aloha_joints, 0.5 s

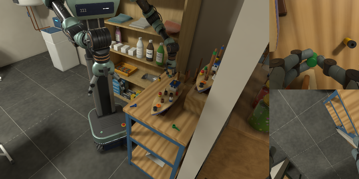R joints 46 -18 63 -13 -110 -82, 614 -88 350, 0 0 -100, 0 100 0, 126, tips 0 -75 146, 12 74 147, -12 74 147. L joints -23 44 88 43 -63 19, 297 494 88, 4 2 -100, -94 -34 -4, 5, tips 0 11 144, 12 -10 146, -12 -13 146. Torso joints 929. Base. Camera 1173 -185 785, -73 30 -62, 39 92 0
[-0.396, 0.761, 1.533, 0.750, -1.106, 0.326, 0.04, 0.000, 0.011, 0.144, 0.012, -0.010, 0.146, -0.012, -0.013, 0.146, 0.798, -0.308, 1.102, -0.227, -1.916, -1.425, 1.00, 0.000, -0.075, 0.146, 0.012, 0.074, 0.147, -0.012, 0.074, 0.147, 0.929, 0.000, 0.000, 0.000]

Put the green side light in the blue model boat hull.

[-0.152, 0.573, 1.676, 0.547, -1.469, 0.405, 0.00, 0.000, -0.004, 0.136, 0.012, 0.003, 0.141, -0.012, 0.000, 0.140, 0.797, -0.308, 1.103, -0.227, -1.916, -1.425, 1.00, 0.000, -0.075, 0.146, 0.012, 0.074, 0.147, -0.012, 0.074, 0.147, 0.929, 0.000, 0.000, 0.000]
